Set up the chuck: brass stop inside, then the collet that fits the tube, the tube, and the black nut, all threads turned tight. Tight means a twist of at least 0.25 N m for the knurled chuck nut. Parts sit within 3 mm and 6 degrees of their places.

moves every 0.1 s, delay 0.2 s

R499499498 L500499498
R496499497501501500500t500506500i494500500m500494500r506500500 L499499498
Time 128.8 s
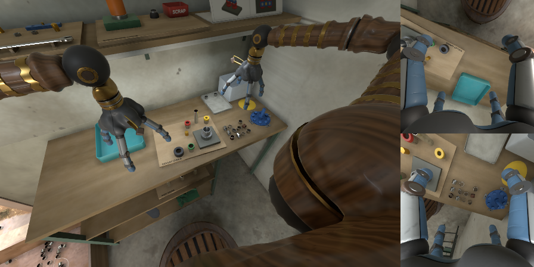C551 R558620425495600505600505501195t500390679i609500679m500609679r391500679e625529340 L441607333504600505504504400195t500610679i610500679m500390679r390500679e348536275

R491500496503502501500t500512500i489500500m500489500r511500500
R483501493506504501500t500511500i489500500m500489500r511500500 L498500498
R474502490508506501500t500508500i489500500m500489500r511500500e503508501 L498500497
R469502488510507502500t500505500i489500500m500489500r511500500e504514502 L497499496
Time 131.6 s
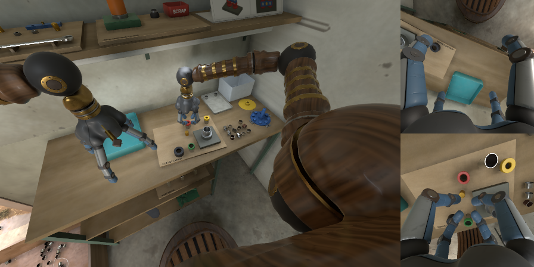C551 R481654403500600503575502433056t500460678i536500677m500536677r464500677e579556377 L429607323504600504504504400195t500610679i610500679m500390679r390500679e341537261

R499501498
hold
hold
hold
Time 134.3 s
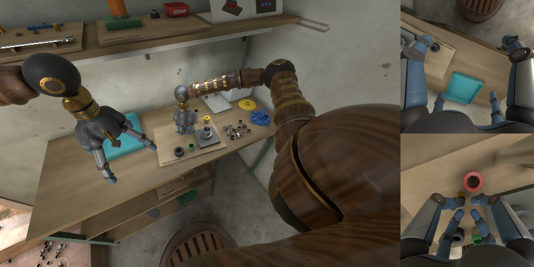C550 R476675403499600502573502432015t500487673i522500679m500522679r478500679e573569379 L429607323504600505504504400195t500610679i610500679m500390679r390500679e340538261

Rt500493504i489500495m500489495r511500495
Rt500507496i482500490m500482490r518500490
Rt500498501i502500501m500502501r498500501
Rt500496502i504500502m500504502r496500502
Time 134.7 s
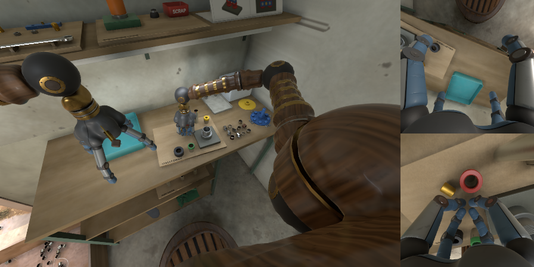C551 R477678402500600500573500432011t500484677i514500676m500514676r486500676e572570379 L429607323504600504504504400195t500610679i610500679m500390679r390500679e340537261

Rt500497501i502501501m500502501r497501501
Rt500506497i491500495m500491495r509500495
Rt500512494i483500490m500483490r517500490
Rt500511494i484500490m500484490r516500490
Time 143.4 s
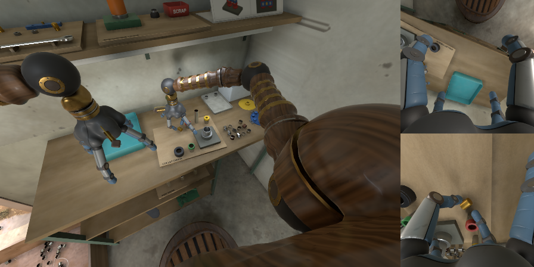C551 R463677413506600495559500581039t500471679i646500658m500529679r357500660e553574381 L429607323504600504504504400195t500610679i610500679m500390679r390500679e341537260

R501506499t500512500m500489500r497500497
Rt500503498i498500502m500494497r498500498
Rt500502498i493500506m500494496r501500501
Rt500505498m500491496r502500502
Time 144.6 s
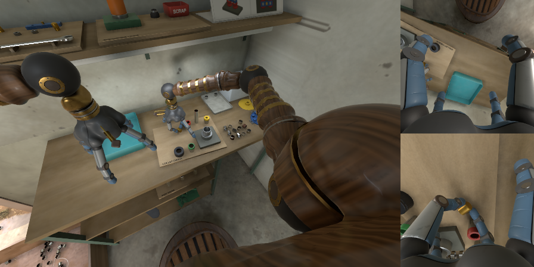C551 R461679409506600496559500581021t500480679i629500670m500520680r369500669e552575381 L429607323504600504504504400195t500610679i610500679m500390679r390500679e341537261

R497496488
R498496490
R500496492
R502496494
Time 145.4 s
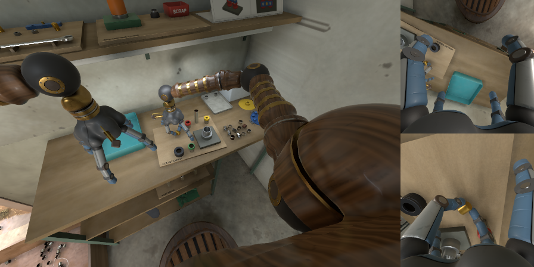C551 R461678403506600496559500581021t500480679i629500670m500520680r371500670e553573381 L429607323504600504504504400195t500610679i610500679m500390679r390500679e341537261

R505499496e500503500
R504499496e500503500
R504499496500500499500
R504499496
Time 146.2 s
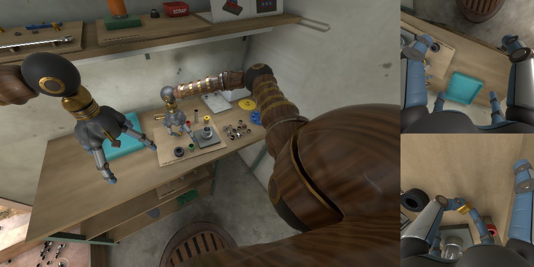C551 R465678400507600496559500581021t500480679i629500670m500520680r371500670e557574381 L429607323504600504504504400195t500610679i610500679m500390679r390500679e341537261

R504500497
R504499496
R504498496
R504498496
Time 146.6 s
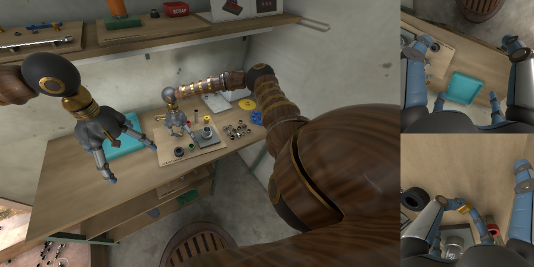C551 R466678399507600495559500581021t500480679i629500670m500520680r371500670e558573381 L429607323504600504504504400195t500610679i610500679m500390679r390500679e341537261

R504499497
R503499498
hold
hold
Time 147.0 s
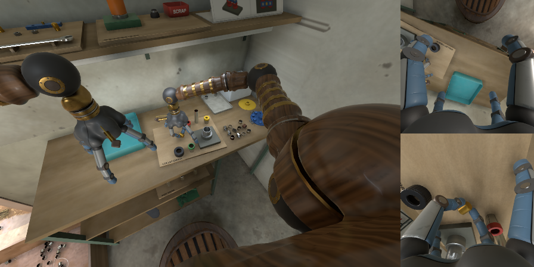C551 R468678398507600495559500581021t500480679i629500670m500520680r371500670e559573381 L429607323504600504504504400195t500610679i610500679m500390679r390500679e340537261

R500498499
R500496499t500504498i501500499m499493497r498500500
Ri503500498m499494497r497500499
R501497499t500503499i504500497r496500498
R501497499i505500497r497500497
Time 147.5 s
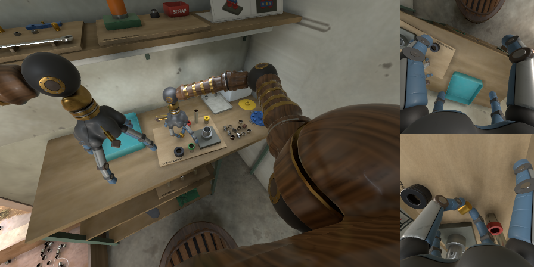C551 R468677399507600496559500581021t500480679i630500669m500520680r369500669e560573381 L429607323504600504504504400195t500610679i610500679m500390679r390500679e340537261

Ri504500497m500495498r496500497
Ri504500498r496500497
R500499498i503500498m501497499
Rr498500498
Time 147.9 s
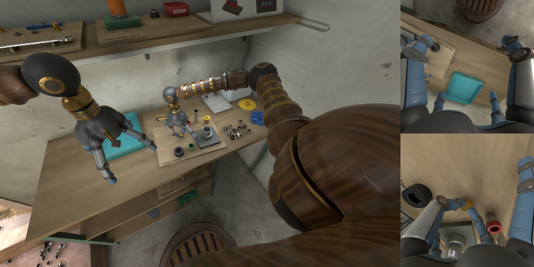C551 R468677399507600495559500581014t500483678i636500665m499516678r364500666e560572381 L429607323504600504504504400195t500610679i610500679m500390679r390500679e340537261

R500500499t500501501i509500492m500501501r490500492
Rt500501500i507500494m500499500r492500494
Ri503500498r497500498
Rt500499500i503500497m500502501r497500498
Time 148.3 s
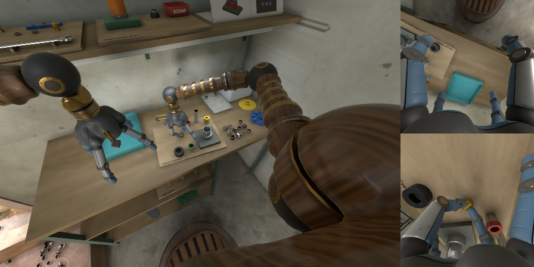C551 R468677399507600495559500581013t500483679i643500660m500516678r357500660e560572381 L429607323504600504504504400195t500610679i610500679m500390679r390500679e340537261

R500499499t500493501m500510501
R499499500500499500500t500489501m500513501
R498500501t500491500
R497502502i501500500
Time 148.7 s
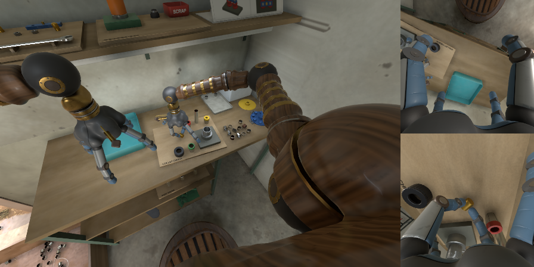C551 R467677399507600495558500581025t500477679i645500658m500522679r355500658e559573381 L429607323504600504504504400195t500610679i610500679m500390679r390500679e340537261

R498504501500499500500i500500501m500502500
R499505500t500499500i500500501
R499505500
R500504500t500501500m500499500
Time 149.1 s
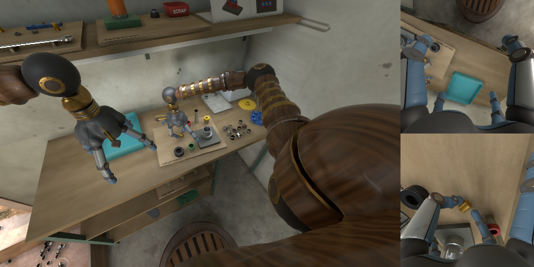C551 R466679400507600495557500582036t500472679i646500657m500528679r354500658e558574381 L429607323504600504504504400195t500610679i610500679m500390679r390500679e341537261

R500502499500499500500t500507500m500493500
Rt500511500m500489500
Rt500503499i500500499m500495498r501500501
Rt500506497i496500503m500491495r505500505
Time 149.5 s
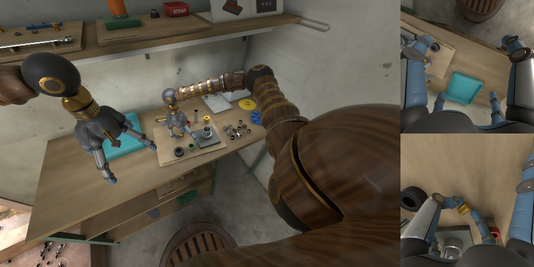C551 R466680400507600495557500582025t500478679i645500659m500523679r354500658e557575381 L429607323504600504504504400195t500610679i610500679m500390679r390500679e340537261

Ri492500506m500492495r507500506
Rt500506497i493500506m500493497r509500508
R501499499i495500503r509500507
R502495499501502501500i497500502r507500505
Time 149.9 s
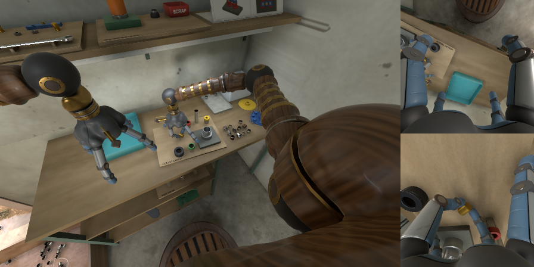C551 R466680400507600495557500582021t500480678i633500668m500520678r362500665e557575381 L429607323504600504504504400195t500610679i610500679m500390679r390500679e340537261

R504490499501506501500i497500502r506500504
R509486503502510501500i493500504
R516484508502514501500i495500503r504500502
R522486512502517501500i496500502r505500503
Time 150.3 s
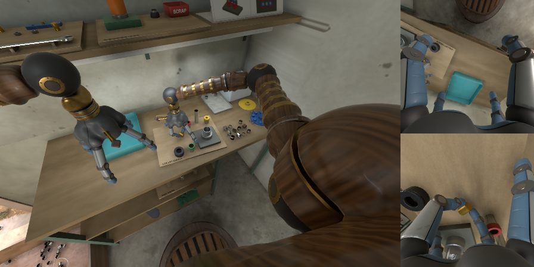C551 R468677400506600496563499577021t500480678i629500671m500520678r370500670e561572381 L429607323504600504504504400195t500610679i610500679m500390679r390500679e341537261

R523491513502517501500i496500502r505500503
R523494514502516501500r505500503
R524496515501516502500i496500502
R524498513501516502500i496500502
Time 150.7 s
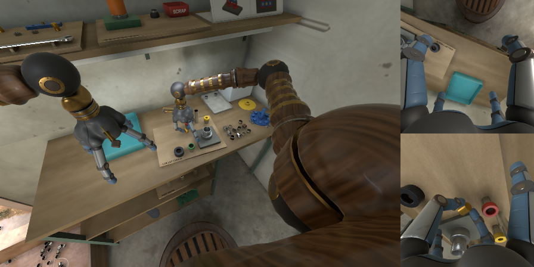C551 R479673407503600499583499556021t500480678i623500674m500520678r376500674e571569379 L429607323504600504504504400195t500610679i610500679m500390679r390500679e340537261

R523501511501516501500
R517504508501513501500
R509507504501508501500i498500501r501500500
R502505500501504500500
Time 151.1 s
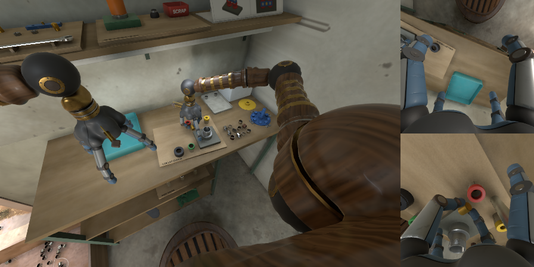C551 R487674412500600499593500537021t500480678i619500676m500520678r378500675e579570377 L429607323504600504504504400195t500610679i610500679m500390679r390500679e340537261

Ri498500501r502500501
Rr503500501
hold
hold
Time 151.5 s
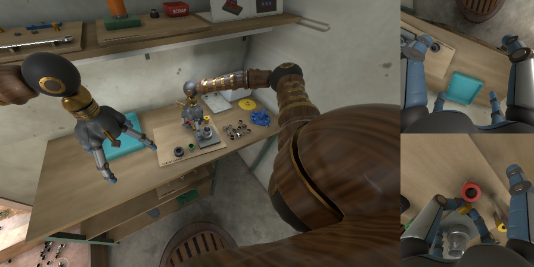C551 R488675412500600500594500535021t500480678i618500677m500520678r381500676e580571376 L429607323504600504504504400195t500610679i610500679m500390679r390500679e340537261

R501499497r503500501
R502500495
R502499495
R501497496
R501496496
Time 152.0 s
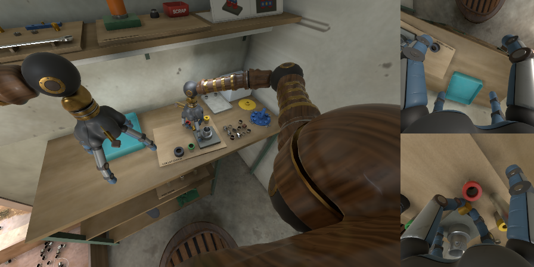C551 R488676411500600500594500535021t500480678i618500677m500520678r384500677e581571376 L429607323504600504504504400195t500610679i610500679m500390679r390500679e340537261

R501496495
R501496495
R502496495
R502496494
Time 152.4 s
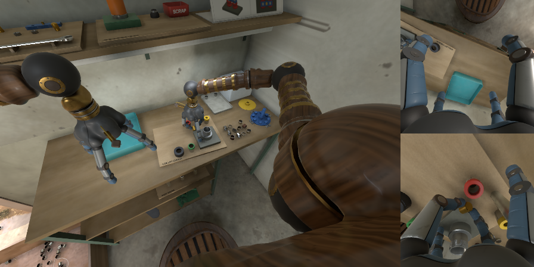C551 R488674410500600500594500535020t500480678i618500677m501520678r384500677e582570376 L429607323504600504504504400195t500610679i610500679m500390679r390500679e340537261

R502497493
R502498494
R502498494
R502499494
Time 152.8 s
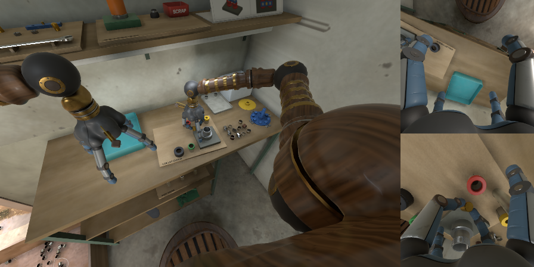C551 R489673408500600500594500535020t500480678i618500677m501520678r384500677e583569376 L429607323504600504504504400195t500610679i610500679m500390679r390500679e340537261

R502500494m497493497
R501501494
R501501495
R501501496
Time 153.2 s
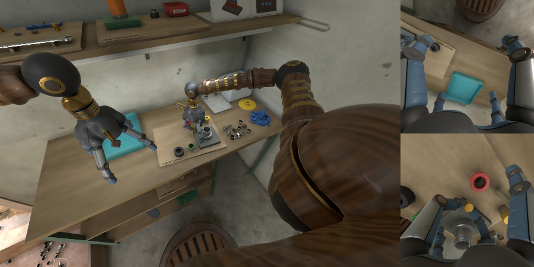C551 R490673406500600500594500535020t500481678i618500677m500520678r384500677e584569375 L429607323504600504504504400195t500610679i610500679m500390679r390500679e340537261

R501501496t500504498m500493496
R501501496
R501500496
hold
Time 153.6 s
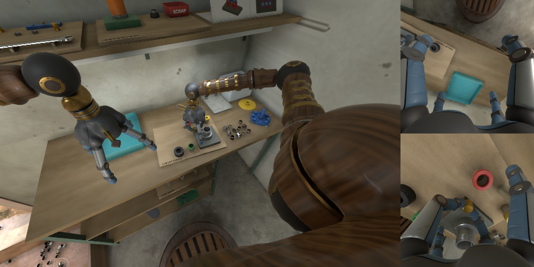C551 R490674405500600500594500535020t500481678i618500677m499520678r384500677e585569375 L429607323504600504504504400195t500610679i610500679m500390679r390500679e340537261

R501499497
hold
hold
R500500497
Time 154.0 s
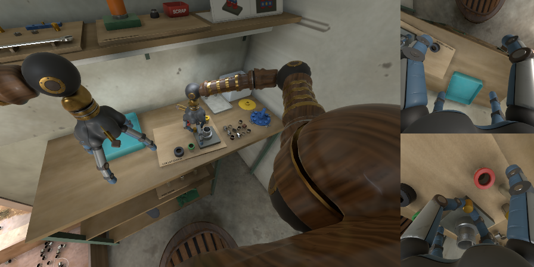C551 R491674404500600500594500535020t500481678i618500677m499520678r384500677e585569375 L429607323504600504504504400195t500610679i610500679m500390679r390500679e340537261

R500500496
R501499496
R501500496
Rm501493497
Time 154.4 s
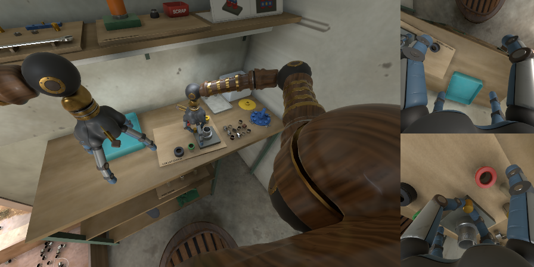C551 R491674403500600500594500535020t500481678i618500677m499520678r384500677e586568375 L429607323504600504504504400195t500610679i610500679m500390679r390500679e340537261

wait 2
Rt500502499m500496499
Rt500499500m499500500
Rm500501500
Rt500498500m500502500
Rt500498500m500502500
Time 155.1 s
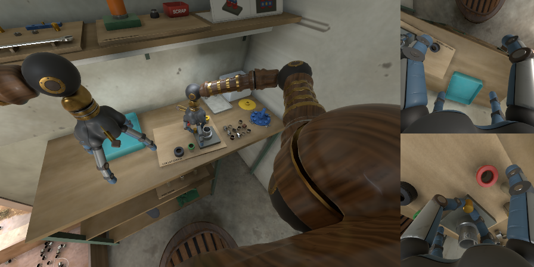C551 R491674403500600500594500535022t500479678i618500677m499521678r384500677e586569375 L429607323504600504504504400195t500610679i610500679m500390679r390500679e340537261

Rt500497500m500503500
Rt500494500i512500493m500505500r488500494
Rt500494501i517500490m500505501r480500489
Ri517500490m500504501r480500488
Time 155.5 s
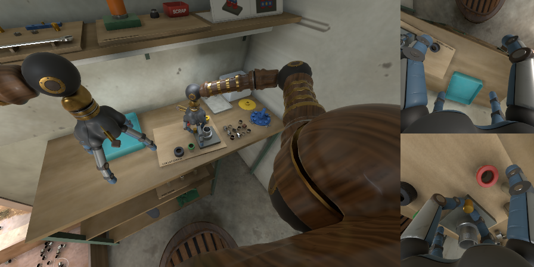C551 R491674403500600500594500535027t500477678i618500677m500524678r384500677e586569375 L429607323504600504504504400195t500610679i610500679m500390679r390500679e340537261

Ri516500489r484500489
R500496499i512500491m500502500r489500491
R500491499t500499500r492500493
R500482499i504500496
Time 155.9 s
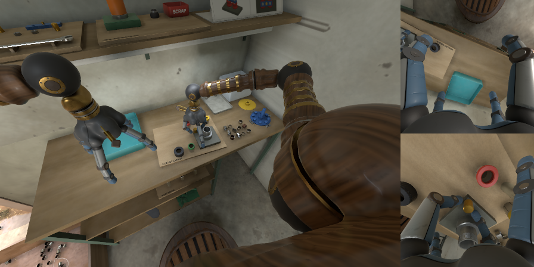C551 R491674403500600500594500535037t500472679i639500663m500528679r361500663e586568375 L429607323504600504504504400195t500610679i610500679m500390679r390500679e340537261

R500472499i504500497r497500498e503489500
R501466499i504500496
R500467498i503500497
R500474499
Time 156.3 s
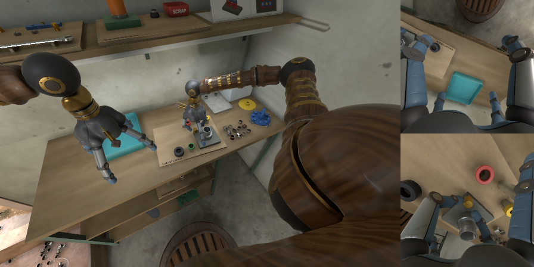C551 R491663402500600500594500535039t500471679i644500659m500529679r353500657e588563374 L429607323504600504504504400195t500610679i610500679m500390679r390500679e340537261

R499483499
R500491499
R500496499
hold
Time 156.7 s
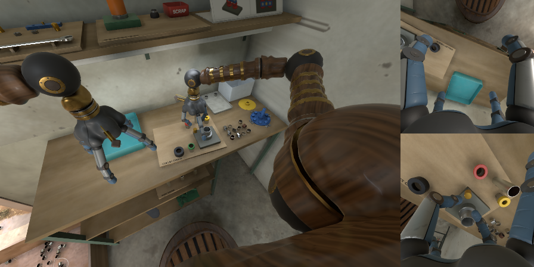C551 R491655403500600500594500535039t500471679i646500658m500529679r354500658e588558374 L429607323504600504504504400195t500610679i610500679m500390679r390500679e340537261

hold
Rt500496502i499500502m500504502r502500502
Rt500477507i490500508m500523507r510500508
Rt500449507i477500516m500552507r522500515
Rt500437501i473500517m500568499r530500517
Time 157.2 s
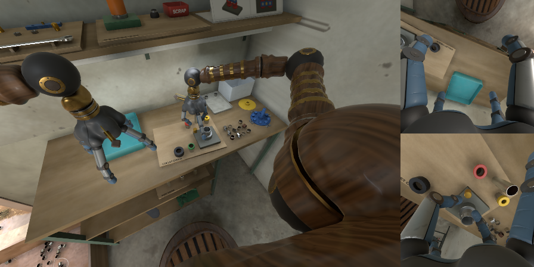C551 R491654403500600500594500535053t500463682i643500660m500536682r357500660e588558374 L429607323504600504504504400195t500610679i610500679m500390679r390500679e340537261

Rt500448494i482500509m501558493r526500513
Rt500468492i492500502
Rt500484495i494500500
hold
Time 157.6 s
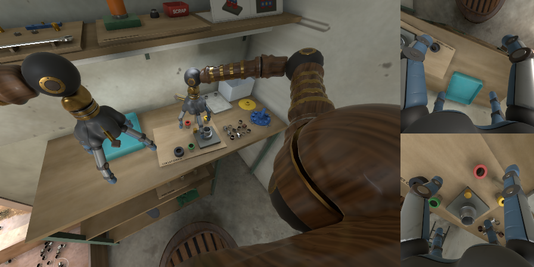C551 R491655403500600500594500535190t500396681i613500679m500605681r388500678e588558374 L429607323504600504504504400195t500610679i610500679m500390679r390500679e340537261

hold
Rt500501500
R499499500500502500500t500512500i494500500m500495500r506500500
R498499501500504500500t500513500i489500500m500489500r512500500
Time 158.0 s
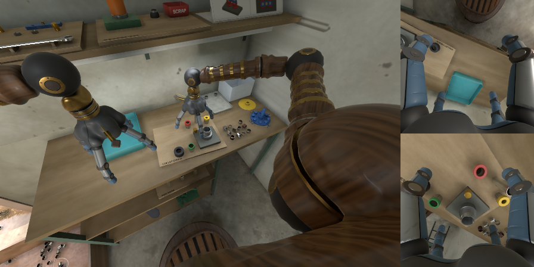C551 R491655403500600500594500535195t500389679i610500679m500610679r390500679e588558374 L429607323504600504504504400195t500610679i610500679m500390679r390500679e340537261

R498499501500505500500t500511500i488500500m500489500r512500500
R499499501500507500500t500507500i489500500m500489500r511500500
R500499500500506500500t500505500i489500500m500489500r511500500
Rt500504500i489500500m500489500r511500500
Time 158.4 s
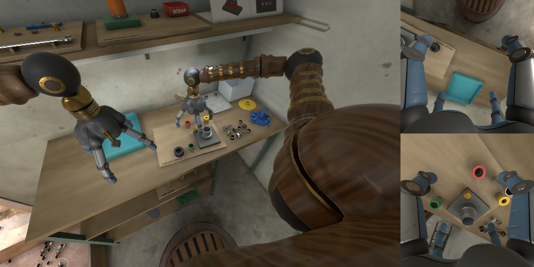C551 R490655403500600500596500527173t500404679i596500679m500597679r404500679e587558374 L429607323504600504504504400195t500610679i610500679m500390679r390500679e340537261

Rt500505500i489500500m500489500r511500500
Rt500507500i489500500m500489500r511500500
Rt500508500i488500500m500489500r511500500
Rt500508500i488500500m500489500r512500500
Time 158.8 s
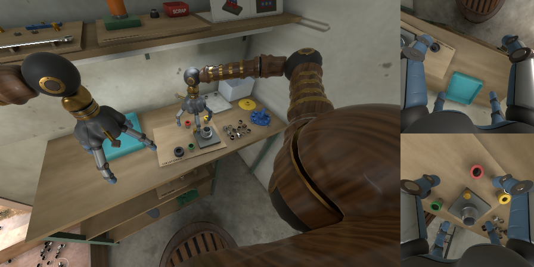C551 R491655404500600500597500525156t500410679i584500679m500585679r416500679e587558374 L429607323504600504504504400195t500610679i610500679m500390679r390500679e340537261

Rt500509500i488500500m500489500r512500500
Rt500509500i488500500m500489500r512500500
Rt500509500i488500500m500488500r512500500
Rt500509500i488500500m500488500r512500500
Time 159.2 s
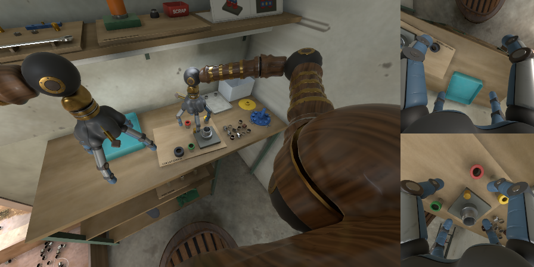C551 R491655404500600500597500525128t500422679i568500679m500570679r432500679e587558374 L429607323504600504504504400195t500610679i610500679m500390679r390500679e340537261

Rt500510500i488500500m500488500r512500500
Rt500512500i488500500m500487500r512500500
Rt500512500i487500500m500487500r513500500
Rt500512500i487500500m500487500r513500500
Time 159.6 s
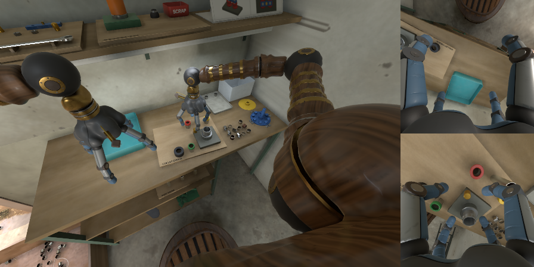C551 R491655404500600500597500525101t500435679i554500679m500555679r446500679e587558374 L429607323504600504504504400195t500610679i610500679m500390679r390500679e340537261

Rt500513500i487500500m500487500r513500500
Rt500513500i487500500m500487500r513500500
Rt500513500i494500500m500492500r506500500
Rt500513499i494500499m500493499r506500499
